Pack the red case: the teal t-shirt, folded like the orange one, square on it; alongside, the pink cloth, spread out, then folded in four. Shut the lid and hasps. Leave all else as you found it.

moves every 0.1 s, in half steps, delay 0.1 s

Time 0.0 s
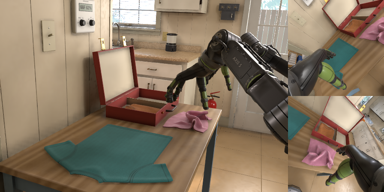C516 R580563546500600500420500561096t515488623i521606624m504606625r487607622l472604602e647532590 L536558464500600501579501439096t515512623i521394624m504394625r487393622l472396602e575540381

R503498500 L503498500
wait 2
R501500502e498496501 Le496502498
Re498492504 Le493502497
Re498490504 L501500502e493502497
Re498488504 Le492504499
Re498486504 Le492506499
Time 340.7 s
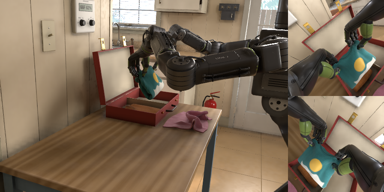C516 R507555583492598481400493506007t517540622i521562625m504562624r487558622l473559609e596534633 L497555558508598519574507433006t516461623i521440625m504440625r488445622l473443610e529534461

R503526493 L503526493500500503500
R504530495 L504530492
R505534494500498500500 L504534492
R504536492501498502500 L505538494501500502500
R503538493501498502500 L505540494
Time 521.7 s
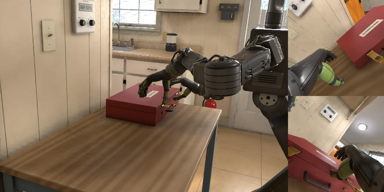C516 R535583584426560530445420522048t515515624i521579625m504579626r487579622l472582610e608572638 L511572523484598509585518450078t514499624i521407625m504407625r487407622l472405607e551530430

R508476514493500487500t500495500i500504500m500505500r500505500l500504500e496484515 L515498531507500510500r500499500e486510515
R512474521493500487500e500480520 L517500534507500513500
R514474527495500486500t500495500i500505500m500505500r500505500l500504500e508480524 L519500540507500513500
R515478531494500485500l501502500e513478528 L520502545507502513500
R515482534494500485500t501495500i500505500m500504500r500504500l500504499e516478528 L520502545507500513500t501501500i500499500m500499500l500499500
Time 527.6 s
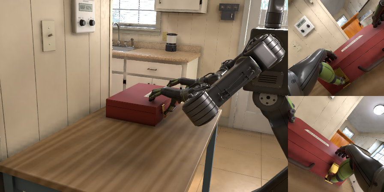C516 R541591607444580522426440531080t515499624i521594626m503594625r487594622l473593608e626563655 L519590556447579530568561459074t515498626i521410626m504408626r487412622l473410609e544561456

Rm501500500 Lt500503499i500496500m500498500r500494500l500495498
R500500500500500497500 L503494498
L506496498t499503499l500496499
L508498497499500498500t499501499i500499499l499498499
Rt500499500 L508500497
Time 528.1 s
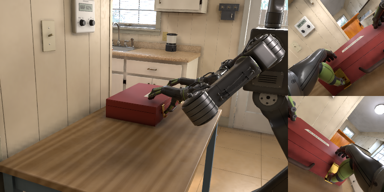C516 R541592607445581523425441530080t515499624i521594626m504594625r487594622l473593608e626562655 L519589556447580530568561459079t515501624i521407626m504406626r487406622l473405607e544561456

R501500502499500498500 L506500498e497496500
L506504498e498498501
R500502500499500498500m499500500 L504504499501500502500
L504506499
L502506499
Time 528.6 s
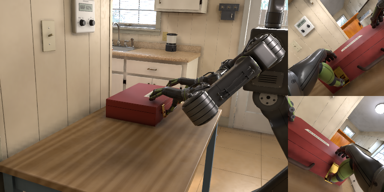C516 R541592607446581522425442531080t515499624i521595625m504595625r487594622l473593608e626562655 L520590556448580530568560459079t515501624i521407625m504406626r487406622l473408608e544561456

R500502500499500498500m500499500 L500506500
L500506500
Ri500499500m500498500 L500506500499500498500
L498506501498500497500m500501500
R498504501 Li499501501
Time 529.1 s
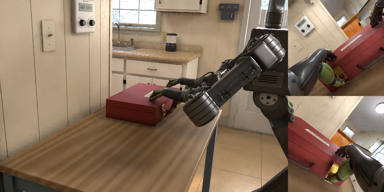C516 R541592607446581522425442531080t515499624i521595625m504595625r487594622l473593608e626562655 L520591556447579530568561459081t515501624i521406625m504405625r487406622l473408608e545561456

R498504501500500497500 L496508501499500496500m500502500
Lm500503500
Ri499498499m500498500 L497508500498500497500
Ri499498500 Lm501504500
Rm501497500 L497508500i500503500
Rt500500501
Rt500501501i500497501m501496501r500499500l499502499 Lt500499501i500504501m500505501l500497499
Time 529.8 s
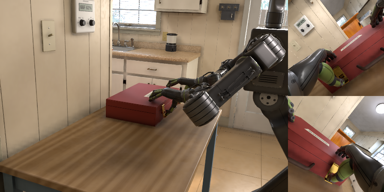C516 R541592607447582522424442531080t515499624i520594625m504595625r487594622l473593608e626562655 L520591556448580531569561459081t515500624i521405625m504405625r487406622l473408608e544561456

R498504501500500500500i500497500 Li500504501m500506501
R498506501500500503500t500504500i500495500r500494500l500497501 L498510501499500498500t500498500i500504500m500505501r500501500l500498499
R498506501500500503500t500507500m500498500 L496510501500500500500
R498506501501500502500i500496501e497496502 L497512500500500500500i500501500m500502500r500505500l500503501
R498506501501500502500 L497512500498500501500t500495501i500503501m500502500
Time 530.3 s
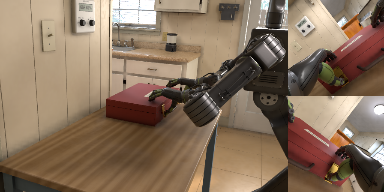C516 R541592607444580523426440530075t515503625i521592625m504594625r487589622l473588609e626563655 L519591556446578532567562460077t515498624i521407625m504406625r487407622l473406607e545561456

R497506502501500502500 L497510500500500500500
R497506502502500503500 L496510501501500502500r500501500
R497506502501500504500 L496510501501500502500
R497506502501500504500 L496510501501500502500
R497506502502500503500 L496510501501498502500t500498500
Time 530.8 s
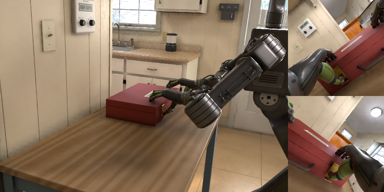C516 R540592607441577524429436529071t515506625i521591626m504593625r487589622l473588610e626563655 L519591557443575534565566462074t515495625i521407626m504406625r487410622l473408608e546562456

R496506501502500503500 L496510501500498503500i500502500
L494508502500500503500
R497506502501500502500t500503500i500495500m500497500r500497500l499500500 L494508502502500503500
R495506504501500504500 L494508502502500503500
R495506504501500504500t500504500
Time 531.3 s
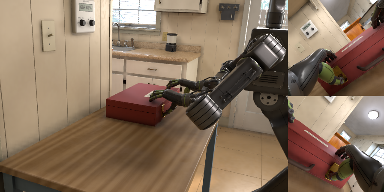C516 R540592607438574525432433528071t515505625i521590626m504592625r487587622l473586610e626564654 L519592557440572535562570464074t515496625i521407625m504407625r487410622l473408608e547564456

R495506504502500503500i500497500m500499500r501500500 L492508503500500503500t501496500
R494506505502500503500 L492508503501500504500t501493500i500505500m500503500l500503501
R492504503502500503500 L491508501502500503500t501492500
Lt501491500i500506500m500504500r500501500
Lt501490500i500506501
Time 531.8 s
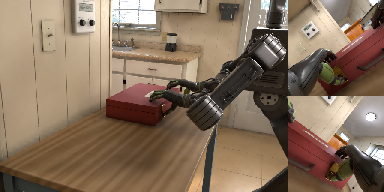C516 R540592607435572526434430527072t515504625i520590625m504591625r488587622l473585610e627564654 L519592557439570536561571464073t515495624i521408625m504407625r487410622l473411609e547564456

Lt501489500
Lt501487500i500506501m500504500r500501500
R495502504t501506500r499500500 L492506503i500507500r500502500
R501500502 L496504501t501486500i500508500
R504496499i501497500 L502502499t500491500i500505500m500503500r500501500
R509492496t501507500i501495500m500497500r500499500l500500499 L508496497499500498500t500499500i500501500m500501500r500499500e496496501
R514486495499500498500t500504500i500497500m500498500 L512490496498500497500t500502500i500498500m500499500r500498500l500499500
R514482495498500497500t500499500i499501500m500501500r501500500 L514484495496500495500m500498500l500498500
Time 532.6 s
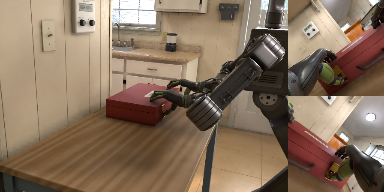C516 R541592607435572526434430527067t516507624i521588625m504590625r487587622l473585610e627565654 L520592557439571536561571464072t515494624i521408625m504408625r487411622l473411609e547564455

R511474495498500494500t499493500i499505500m500503500r500505500l499506499 L511476495494500492500t500504500r500497500l500496499
R509468499496500488500t499490500i500508500m500506500r500509500l499511497 L508466494492498489500t500505500i500499500m500498500r500496500l500494498
R506462501494500485500t500491500i500508500m500506500r500509500e485476511 L505462496492498486500t500507500i500496500m500496500r500494500l499492497
R504458502494500485500t500494500m500505500r500506500l500508497e481472511 L503458498492500486500
R502456503493500483500t500494500i500505500m500505500r500505500l499508496 L499456496491500484500t500505500i500495500m500495500r500495500l499495498
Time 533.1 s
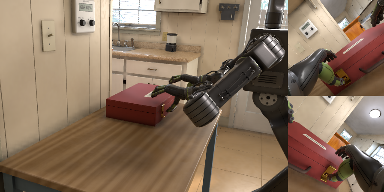C516 R543585606442578524428437529080t515500625i521595625m504594625r487595622l473591609e626561656 L522585555446578531567563461081t515501624i521405625m504405625r487405622l473405607e544561456

R502456503492500481500r500504500l499507497 L498456494490500483500t500503500m500497500
R501458504492500481500t500496500i500504500m500505500r500505500l499507497 L497458492490500483500t500504500i500496500m500496500r500495500l500497498
R500460507494500482500l499506497 L494460492490500483500
R500460507494500482500t500497499i500503499m500504500r500504500l500505497 L494460492491500484500t500504499i500497500m500496500r501496500l500496498e476458505
R500464507493502483500i500502500 L493462490489500485500e478460504
